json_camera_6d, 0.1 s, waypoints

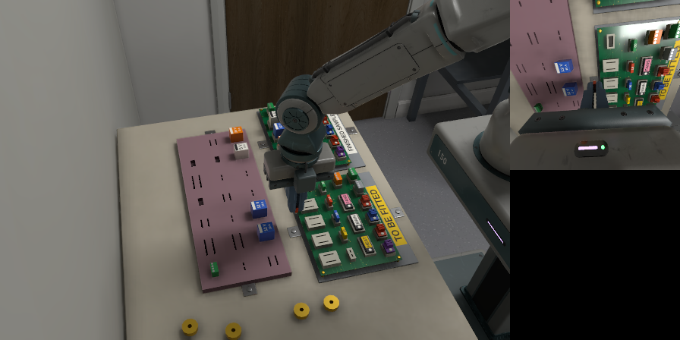R 74 61 888, 0 71 71, 98 -16 15, 4. Base. Camera 730, 0 -70 -71
{"arm": {"position": [0.074, 0.061, 0.888], "rotation": [-0.221, -0.689, 0.690, 0.975, -0.159, 0.153], "gripper": 0.004}, "base": [0.000, 0.000, 0.000]}

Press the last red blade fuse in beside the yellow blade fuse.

{"arm": {"position": [0.118, 0.086, 0.863], "rotation": [-0.226, -0.687, 0.690, 0.974, -0.165, 0.154], "gripper": 0.000}, "base": [0.000, 0.000, 0.000]}
